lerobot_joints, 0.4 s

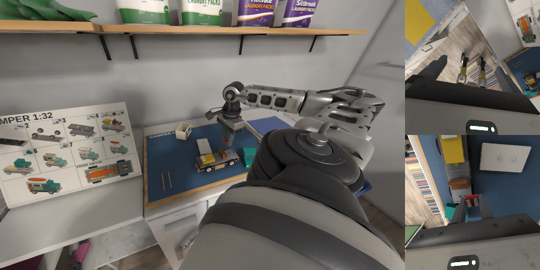R joints 93 114 -95 115 -92 88 122, 238 -515 110, 1 0 -100, 86 -50 1, 28. L joints 133 21 -113 79 -51 94 -129, 457 102 344, 0 0 -100, 0 -100 0, 110. Torso joints 430. Base. Head -58 36. Camera 86 -74 469, 43 -69 -59, -85 -53 0
{"right_j1.pos": 93.1, "right_j2.pos": 113.8, "right_j3.pos": -95.0, "right_j4.pos": 115.4, "right_j5.pos": -92.3, "right_j6.pos": 88.0, "right_j7.pos": 121.8, "right_grip.pos": 25, "left_j1.pos": 132.7, "left_j2.pos": 21.4, "left_j3.pos": -112.6, "left_j4.pos": 78.7, "left_j5.pos": -50.8, "left_j6.pos": 94.1, "left_j7.pos": -129.2, "left_grip.pos": 100, "t1.pos": 429.6, "forward.pos": 0.0, "left.pos": 0.0, "turn_left.pos": 0.0, "pan.pos": -58.0, "tilt.pos": 35.9}

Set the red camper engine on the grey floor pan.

{"right_j1.pos": 93.3, "right_j2.pos": 119.3, "right_j3.pos": -100.0, "right_j4.pos": 120.7, "right_j5.pos": -95.0, "right_j6.pos": 84.6, "right_j7.pos": 130.3, "right_grip.pos": 22, "left_j1.pos": 132.7, "left_j2.pos": 21.5, "left_j3.pos": -112.6, "left_j4.pos": 79.0, "left_j5.pos": -50.9, "left_j6.pos": 93.9, "left_j7.pos": -129.1, "left_grip.pos": 100, "t1.pos": 430.5, "forward.pos": 0.0, "left.pos": 0.0, "turn_left.pos": 0.0, "pan.pos": -58.0, "tilt.pos": 36.0}
